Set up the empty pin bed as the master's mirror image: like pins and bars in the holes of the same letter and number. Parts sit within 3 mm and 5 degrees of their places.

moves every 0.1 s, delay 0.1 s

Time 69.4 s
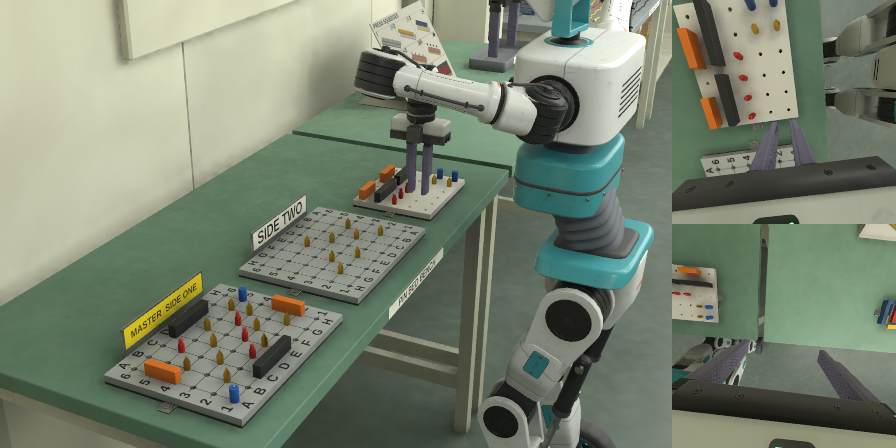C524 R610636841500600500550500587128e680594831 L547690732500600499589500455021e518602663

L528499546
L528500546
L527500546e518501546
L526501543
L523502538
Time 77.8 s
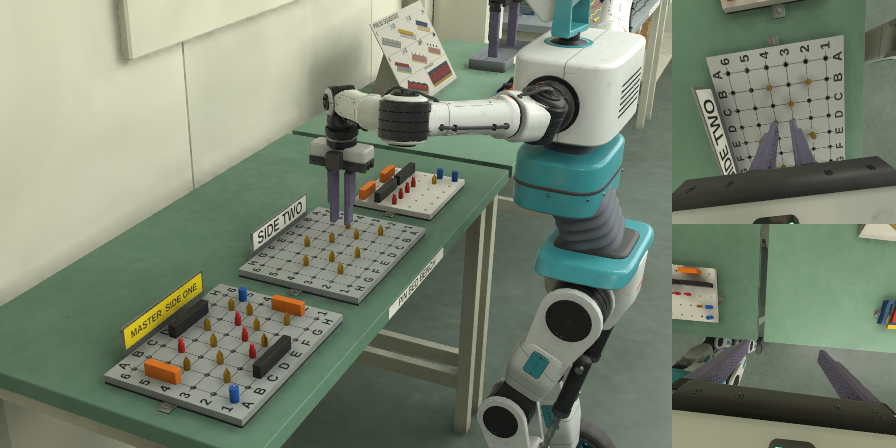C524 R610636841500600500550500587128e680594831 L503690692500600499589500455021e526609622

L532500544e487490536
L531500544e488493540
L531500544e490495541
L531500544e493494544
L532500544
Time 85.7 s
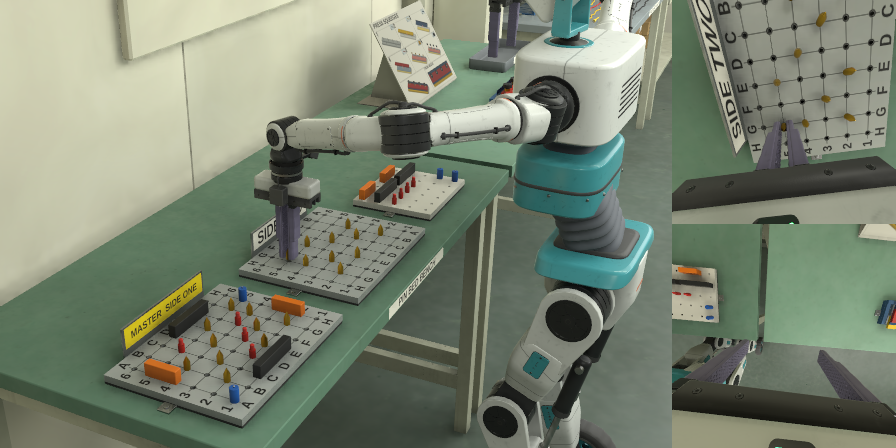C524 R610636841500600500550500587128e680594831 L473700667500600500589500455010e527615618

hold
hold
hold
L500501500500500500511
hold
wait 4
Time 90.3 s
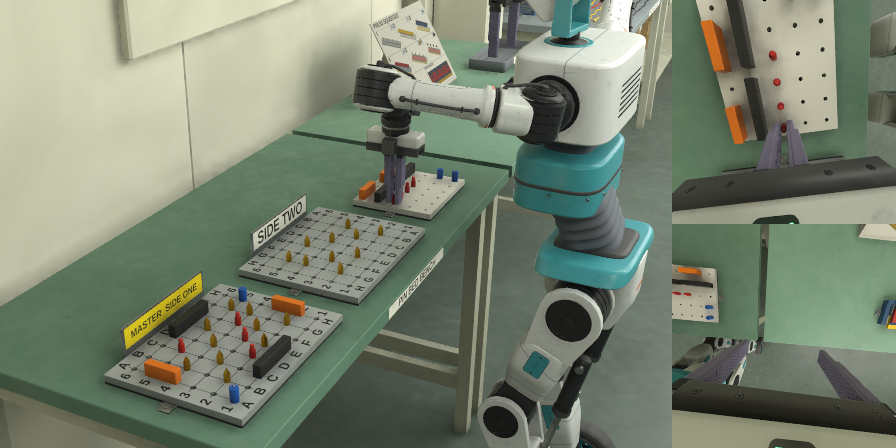C524 R610636841500600500550500587128e680594831 L533701741500600500589500455010e518611671

L500485500
L498476498
L494472495
L487476487
L476484477
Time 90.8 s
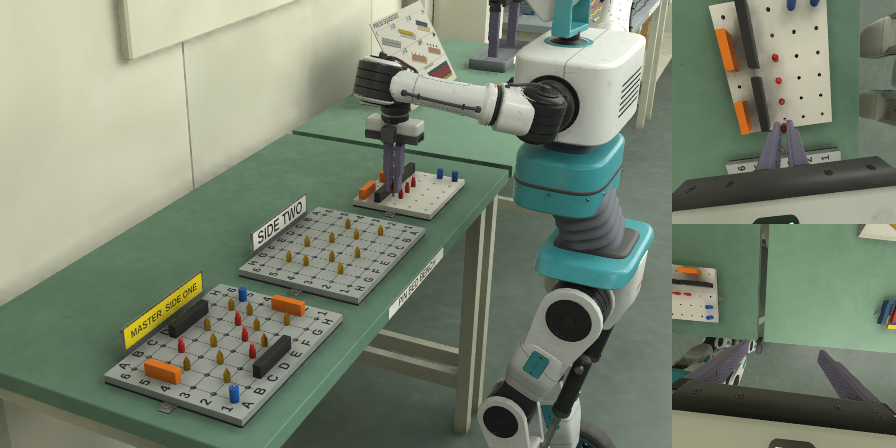C524 R610636841500600500550500587128e680594831 L531692740500600500589500455010e518606668

L467492470
L465498469
L465500469
L466501469e503500471
L466501469
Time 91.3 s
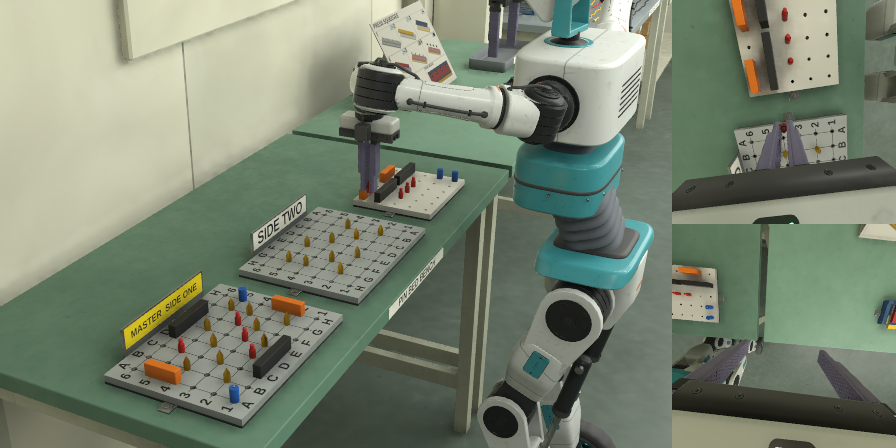C524 R610636841500600500550500587128e680594831 L515688725501600501589500455010e518606651

L466500469
L467500470
L470501473
L475502477
L481505483
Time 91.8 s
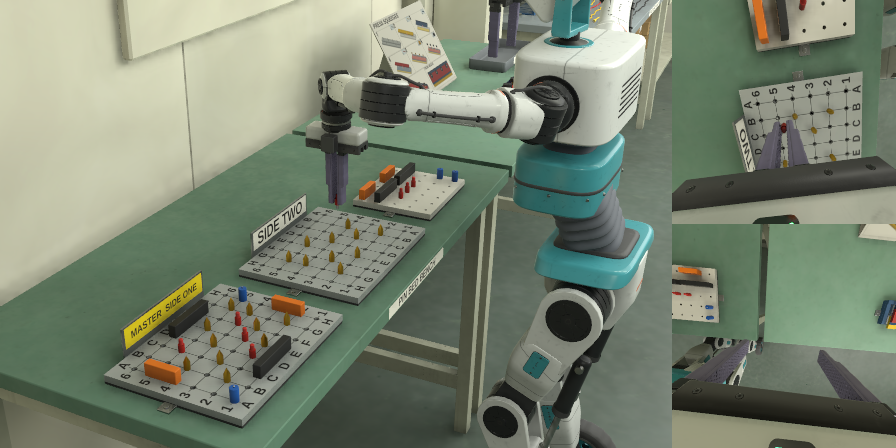C524 R610636841500600500550500587128e680594831 L497688709501600501589500455010e520608638

L488509489
L494514494
L497516498
L499517500
L500514500
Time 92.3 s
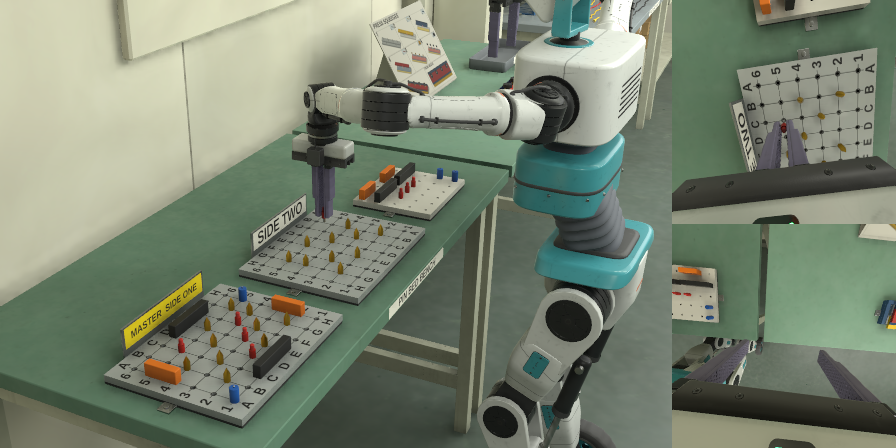C524 R610636841500600500550500587128e680594831 L491694703501600500589500455010e520611635

L500507500
hold
hold
L501503500
L501506500
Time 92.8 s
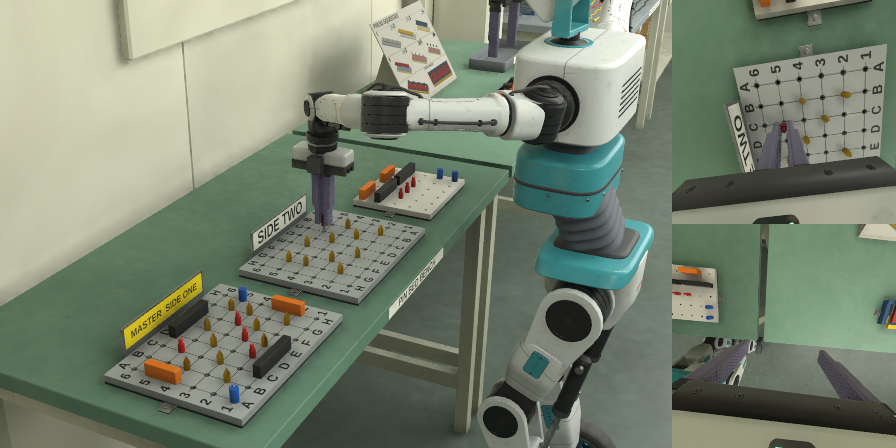C524 R610636841500600500550500587128e680594831 L491697703500600500589500455010e520612636

L500505499
L500502499
L501503500
L501503501
L501505501
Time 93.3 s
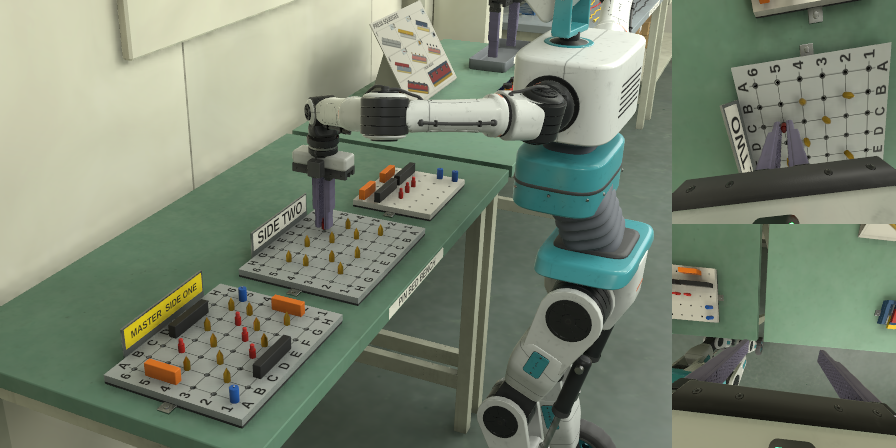C524 R610636841500600500550500587128e680594831 L491700703500600500589500455010e520613636

L500506500
L500504500
hold
hold
L500500500500500500511
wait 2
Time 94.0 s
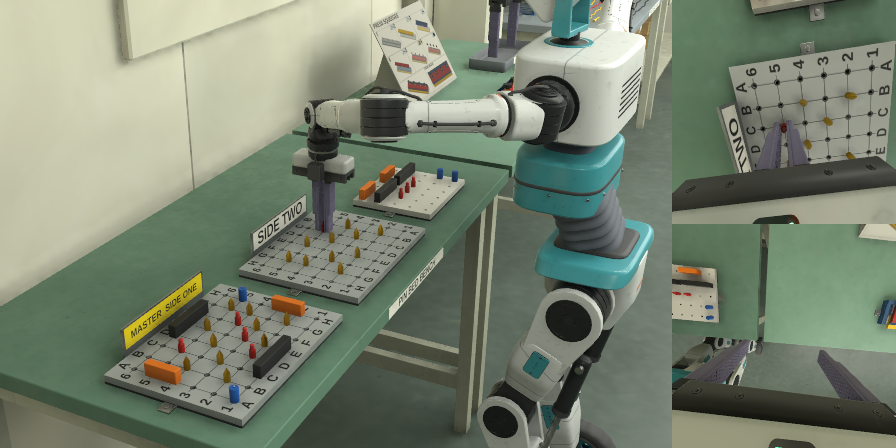C524 R610636841500600500550500587128e680594831 L491701703500600500589500455010e519614636

hold
hold
hold
L500494500e501493499
L500483500
L503477504
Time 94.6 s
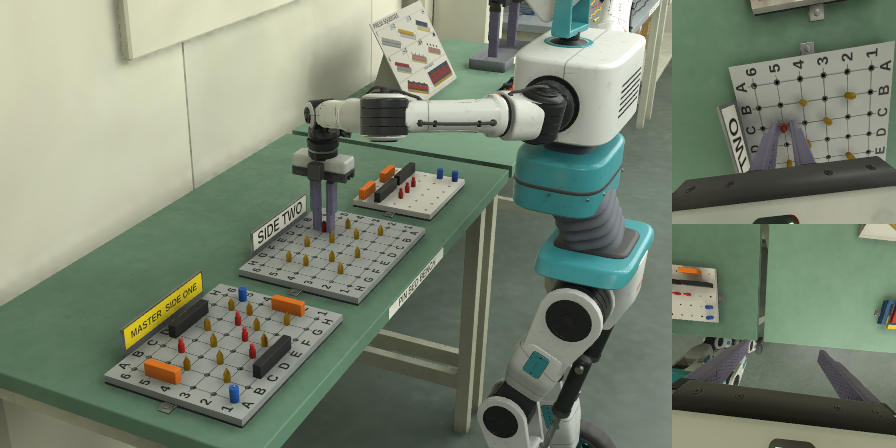C524 R609636841500600500550500587128e680594831 L491701703500600500589500455021e520613636

L510477510
L520482520
L531490532
L538495539
L540498541
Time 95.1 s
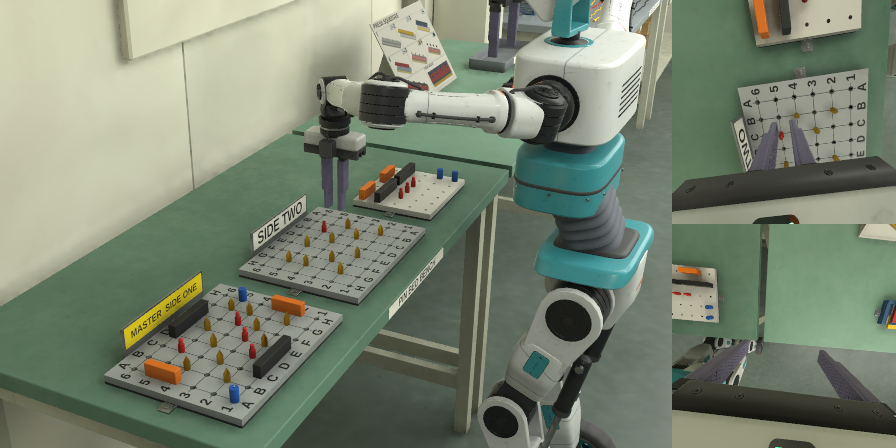C524 R610636841500600500550500587128e680594831 L500690712500600500589500455021e519608640

L539500540e497492536
L539501540e498494538
L540500540e500496540
L540500540
L537501538
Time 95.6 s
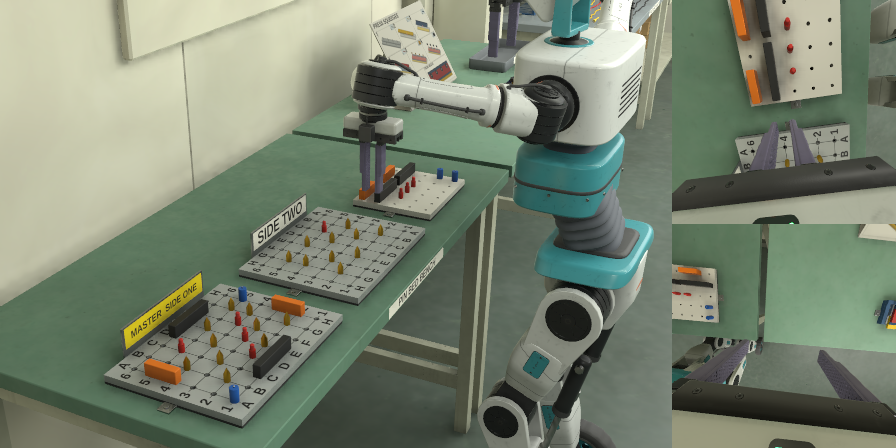C524 R610636841500600500550500587128e680594831 L521690734500600500589500455021e518605661

L533503534
L525505525
L515508515
L506513507
L501519502
